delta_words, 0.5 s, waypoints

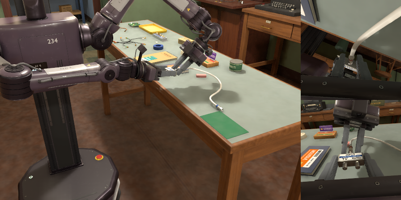R 64 431 1063, 85 23 47, 49 0 -87, 54. L 99 437 1082, -69 71 -14, 47 30 -83, 23. Camera 1312, -1 47 88, 100 2 0

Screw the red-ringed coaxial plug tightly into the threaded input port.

R left 1 ccw 1 close 10 L tipaway 28 tipleft 16 close 16
